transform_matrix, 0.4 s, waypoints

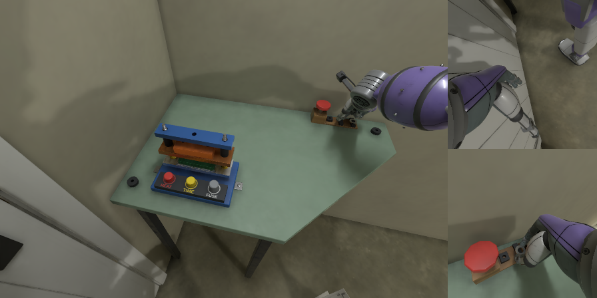R 608 -531 839, 28 9 -96, 30 -95 0, 9, tips 15 29 124, 15 63 125, 6 44 65, -10 41 59. L -34 331 403, -62 17 -76, -78 -7 62, 96, tips 15 12 123, 21 -106 124, 4 -106 125, -13 -107 122. Base. Head -12 50. Camera 162 -16 1309, 63 -13 -77, -21 -98 0
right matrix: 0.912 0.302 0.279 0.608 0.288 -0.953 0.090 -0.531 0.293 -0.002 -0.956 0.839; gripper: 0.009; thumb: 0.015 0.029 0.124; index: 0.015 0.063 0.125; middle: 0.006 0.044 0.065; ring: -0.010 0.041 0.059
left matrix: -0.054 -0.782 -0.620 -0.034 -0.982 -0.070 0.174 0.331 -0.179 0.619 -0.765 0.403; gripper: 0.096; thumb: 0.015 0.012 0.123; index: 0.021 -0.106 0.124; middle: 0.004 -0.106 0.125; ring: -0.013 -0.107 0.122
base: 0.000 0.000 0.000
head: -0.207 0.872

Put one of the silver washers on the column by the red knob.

right matrix: 0.802 0.544 0.247 0.582 0.521 -0.839 0.157 -0.473 0.293 0.003 -0.956 0.882; gripper: 0.000; thumb: 0.016 0.037 0.122; index: 0.016 0.057 0.123; middle: 0.006 0.045 0.064; ring: -0.010 0.042 0.057
left matrix: -0.054 -0.782 -0.620 -0.034 -0.982 -0.070 0.174 0.331 -0.179 0.619 -0.765 0.404
